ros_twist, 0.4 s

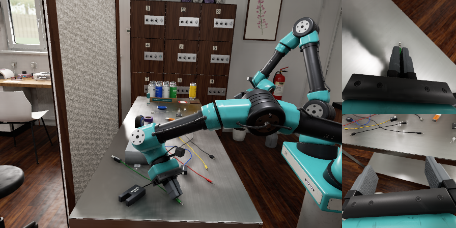R 382 -357 162, 80 46 -38, 50 -87 1, 94. L 688 406 22, -56 55 -62, 70 71 0, 4. Camera 639 1025 479, 11 -95 -30, -99 -13 4

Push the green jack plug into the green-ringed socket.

right_twist: {linear: {x: 0.000, y: 0.000, z: 0.000}, angular: {x: 0.00, y: 0.00, z: 0.00}}
right_gripper: {position: 0.094}
left_twist: {linear: {x: 0.012, y: -0.022, z: 0.088}, angular: {x: 0.01, y: -0.01, z: -0.12}}
left_gripper: {position: 0.000}
